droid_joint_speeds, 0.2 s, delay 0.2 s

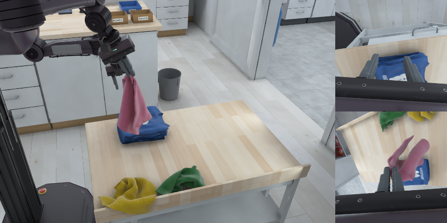R joints 115 52 -110 124 -74 -11 71, 487 -193 1220, 42 -1 -91, -91 1 -42, 4. L joints -6 2 -5 104 -21 -89 -65, 448 168 970, 16 0 -99, 99 -2 16, 50. Torso joints 943. Base. Camera 491 -1152 1713, 11 82 -56, 99 -12 2

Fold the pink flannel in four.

[-0.01, -0.01, 0.00, -0.02, -0.01, 0.01, 0.02, 1.00, 0.01, 0.00, -0.01, -0.01, 0.00, 0.00, 0.00, 0.54, 0.000, -0.024, 0.189, -0.52]
